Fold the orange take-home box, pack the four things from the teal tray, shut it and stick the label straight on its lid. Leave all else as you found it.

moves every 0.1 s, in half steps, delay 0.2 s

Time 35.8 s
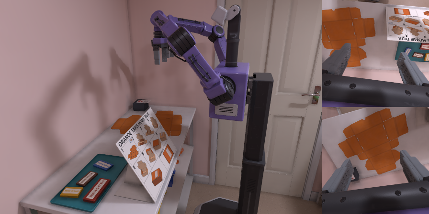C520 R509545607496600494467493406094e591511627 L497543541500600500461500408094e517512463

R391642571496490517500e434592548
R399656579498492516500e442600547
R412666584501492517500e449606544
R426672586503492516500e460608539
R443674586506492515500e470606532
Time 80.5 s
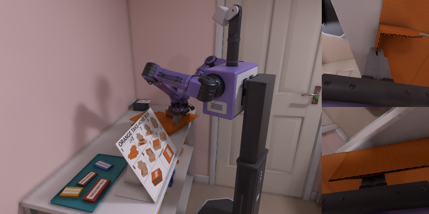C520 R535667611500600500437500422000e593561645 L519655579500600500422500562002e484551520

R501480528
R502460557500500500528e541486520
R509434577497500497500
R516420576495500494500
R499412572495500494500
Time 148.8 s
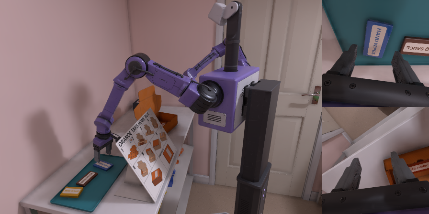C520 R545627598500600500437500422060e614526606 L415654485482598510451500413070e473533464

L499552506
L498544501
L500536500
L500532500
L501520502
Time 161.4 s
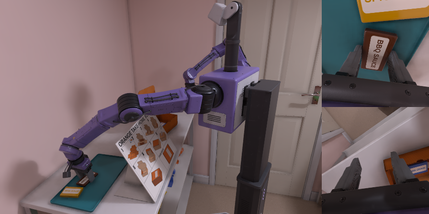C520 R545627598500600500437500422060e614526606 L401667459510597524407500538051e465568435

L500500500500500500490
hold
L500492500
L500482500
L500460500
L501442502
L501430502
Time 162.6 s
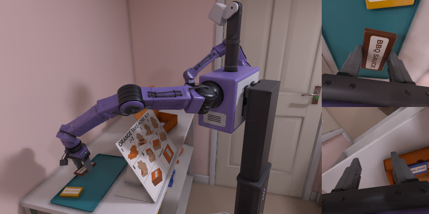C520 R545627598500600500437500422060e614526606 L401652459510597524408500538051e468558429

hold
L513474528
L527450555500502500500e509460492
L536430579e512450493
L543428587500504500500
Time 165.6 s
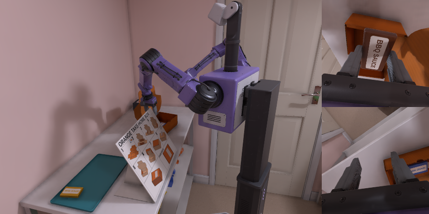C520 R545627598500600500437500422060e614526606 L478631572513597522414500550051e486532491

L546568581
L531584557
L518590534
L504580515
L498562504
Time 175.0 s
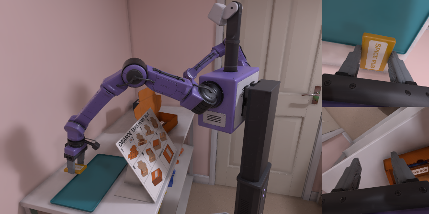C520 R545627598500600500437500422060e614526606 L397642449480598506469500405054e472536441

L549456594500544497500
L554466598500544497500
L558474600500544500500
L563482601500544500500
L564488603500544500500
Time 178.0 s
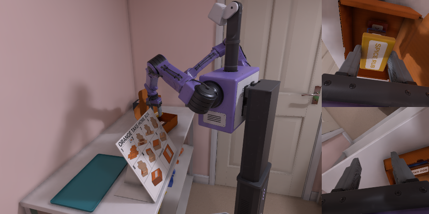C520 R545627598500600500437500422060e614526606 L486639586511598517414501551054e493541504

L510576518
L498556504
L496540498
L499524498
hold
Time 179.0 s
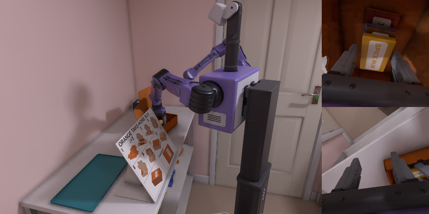C520 R545627598500600500437500422060e614526606 L491658594511598518414500550069e498560514

hold
L499466498
L499432498
L498398494498492501500e495426478
L501386489497484500500e500418474
L497378484494476499500
L498378478492470499500
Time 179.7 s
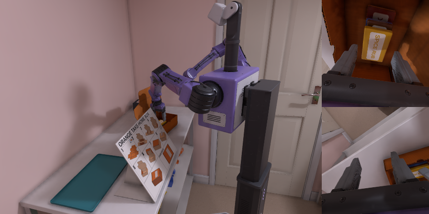C520 R545627598500600500437500422060e614526606 L490648593510598518413500549069e498552512

L494380471490466500500
L494384464490462500471
L487394446492460499500
L479406427492460499500
L471426405490462498500
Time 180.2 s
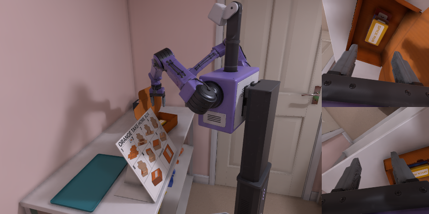C520 R545627598500600500437500422060e614526606 L490620588505599515404501527060e501532504

L466444393489462499500
L464458387489462499500
L463462386490464500500
L463464383492464499500
L465464381492464499500
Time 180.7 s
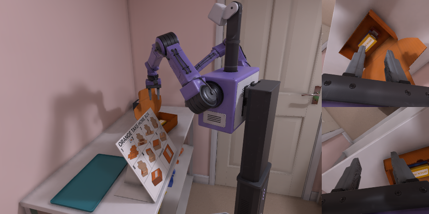C520 R545627598500600500437500422060e614526606 L483603567502600510400502496040e505514489

L465464381489464499500
L464464384489466499500
L469468396492468499500
L474474415493474501500
L484486446494484499500
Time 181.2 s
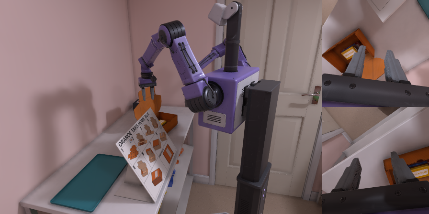C520 R545627598500600500437500422060e614526606 L475595540500600503405501468040e509504471

hold
L498500494497498500500
L498500501
hold
hold
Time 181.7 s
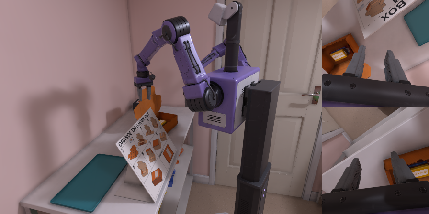C520 R545627598500600500437500422060e614526606 L472591529500600500410500457040e512501464

B498500495
B496500485
B493500474
L504498502 B489500463
R506500500 B486501454
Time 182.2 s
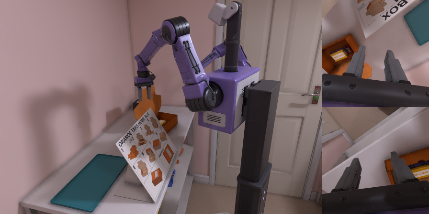C520 R547627598500600500436500424060e617526605 L473592530500600500409500458040e512501465

L506498500 B484501444
R504498499 B482501438
B480501432
L500500500 B478501426
B477502422
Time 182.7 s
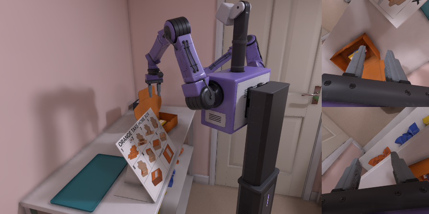C520 R573627599500600500423500436060e643526593 L488591545500600500403500475040e514501474

R503500499 B477502419
B476502419
B476502420
B477502422
B478502426
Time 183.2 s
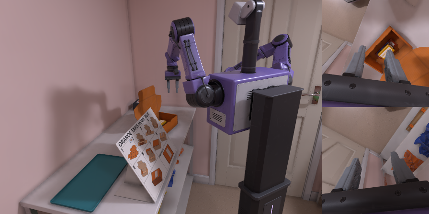C520 R614627590500600500408500461060e679526564 L517591563500600500400500504040e522501487

B479502431
B481501437
B484501445
B486501453
R496500502 B489501462
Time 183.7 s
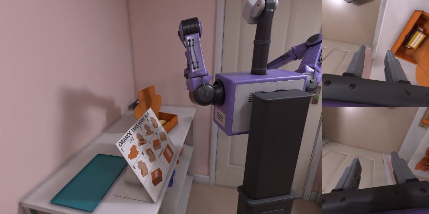C520 R648627571500600500401500487060e704526529 L547591571500600500405500531040e531501496

B492501472
R496500502 L496500500 B495501482
hold
B506501499
R498500502 B518501500
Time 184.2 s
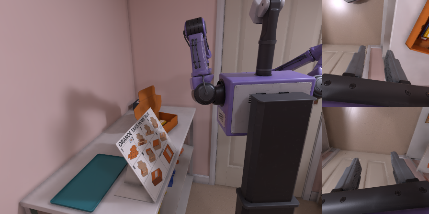C520 R661627559500600500400500500060e712526510 L562591572500600500409500542040e537501500

B530500498
B541500496
B550500497
B558500498
B563500498
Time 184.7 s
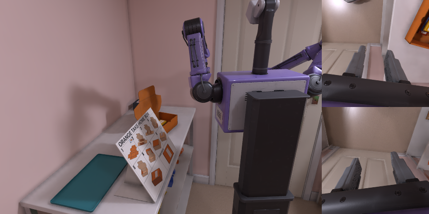C520 R661627570500600500400500500060e712526522 L561591582500600501409500542040e537501511

B566500498
B565500499
B563500499
B558500499
B550500499
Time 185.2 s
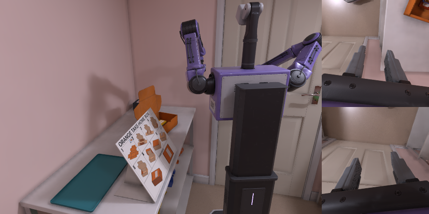C520 R662627604500600500400500500060e712526555 L562591616500600500410500543040e537501544

B540500499
B529500499
B517500499
B506500501
B501500508
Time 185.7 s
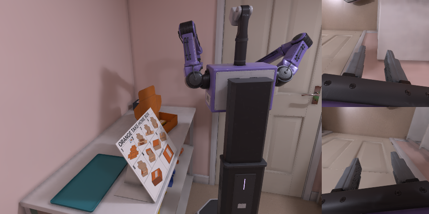C520 R662628629500600499400500500060e712526579 L562592642500600500410500543040e537501569

B499500518
B499500528
R496500504 L494502502 B500500537
B500500545
R496500502 B500500551
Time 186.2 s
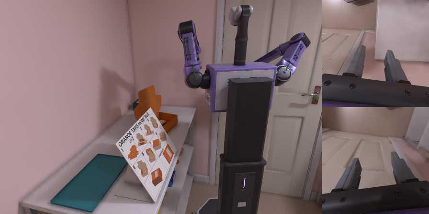C520 R658627631500600500400500496060e710526585 L558591640500600500408500539040e535501568

L498500498 B500500558
B500500564
L498500500500498500500 B500500570
R498500501 B500500575
L498500499 B500500579
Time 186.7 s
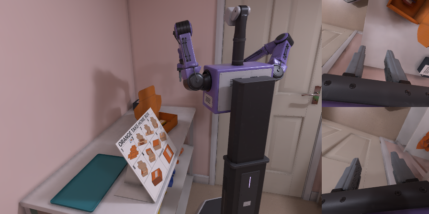C520 R636627640500600500403500477060e696526605 L536591629500600500402500520040e528501553

B500500581
B499500582
B499500583
B500500583
B500500581
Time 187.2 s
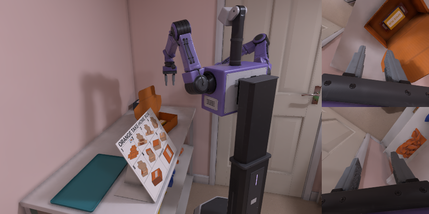C520 R601627645500600500414500450060e669526628 L509592605500600500400500490040e524501530

B500500578
B500500575
B500500571
B499500565
B499500558
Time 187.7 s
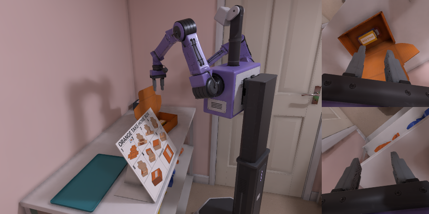C520 R567627639500600500432500426060e637526642 L490591574500600500408500462040e526501506

B500500550
R503500501 B500500543
L499500503 B500500534
B500500525
L501500502 B500500516
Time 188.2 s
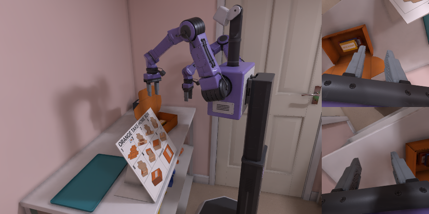C520 R545627628500600500449500414060e612526647 L483591549500600500418500443040e532501491

R504500503 L502500504500502500500 B500500508
hold
hold
hold
hold
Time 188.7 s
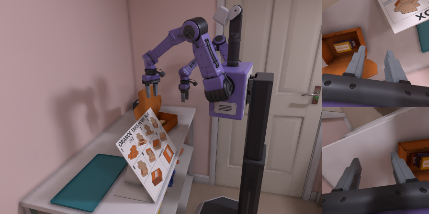C520 R539627625500600500454500411060e606526647 L482591542500600500420500439040e534501487

hold
Le489504488
Le463514461
Le440526439
Le428536432
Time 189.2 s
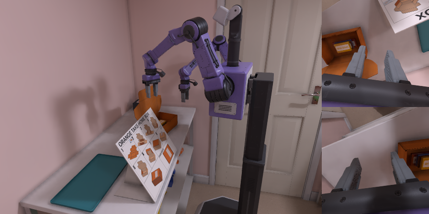C520 R540627625500600500454500411060e606526647 L482591543500600500420500440040e534501487

L499502498e426546433
Le427554439
L501500502e430562444
Le432568452
Le436572459
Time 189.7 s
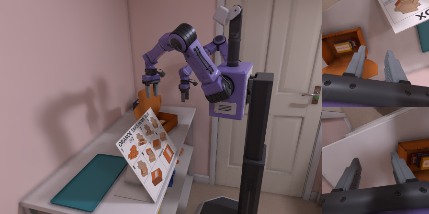C520 R540627625500600500454500411060e606526647 L482592543500600500420500440040e518510472

Le441574466
Le459554479
hold
hold
hold
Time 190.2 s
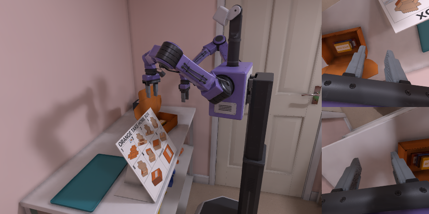C520 R540627625500600500454500411060e606526647 L482591543500600500420500439040e504525463

hold
hold
R494492501494508497500 L488512504504510498500
R487482505486514496500 L479524511506522499500
R480474509478522493500 L469536519508534498500
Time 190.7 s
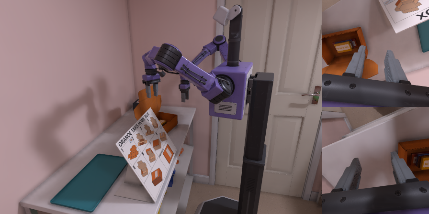C520 R540627625500600500454500411060e606526647 L482591543500600500420500439040e504526462

R474470511475528491500 L464542521510540497500
R473466512472530490500 L460544523512542496500
R472464510472530490500 L459542526514542497500
R471464509472530490500 L459538526512542498500e473548512
R471464509472532490500 L460534528512542498494
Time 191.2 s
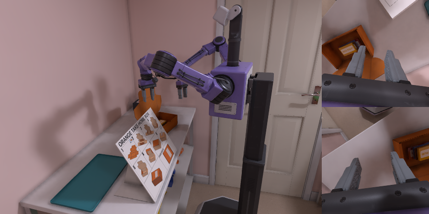C520 R535621627504598483438489422060e606528648 L475599547503600506408505462040e498533464

R472464510472532490500e489520508 L460532530512542498500
R470464511470530491500 L460530535512542498500
R469466510470530491500 L458526536512542498500
R466466509470530491500 L459522538512542498500
R465470507472530490500 L457518539512542498500
